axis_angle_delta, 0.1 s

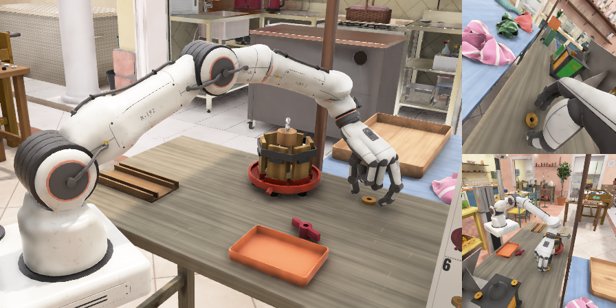R 831 -109 33, 0 0 -100, 17 -98 0, 63, tips 21 24 177, 34 109 178, 9 109 178, -14 57 94, -30 56 84. Base. Camera -152 -791 589, 56 74 -37, 80 -59 2

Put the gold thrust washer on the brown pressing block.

position: 0.0 0.1 -0.2; rotation: -0.26 -0.96 -0.07 0.3; gripper: 6.4; thumb: 0.0 0.0 0.0; index: 0.0 0.0 0.0; middle: 0.0 -0.1 0.0; ring: 0.0 0.0 -0.1; little: 0.0 0.0 0.0
base: 0.0 0.0 0.0
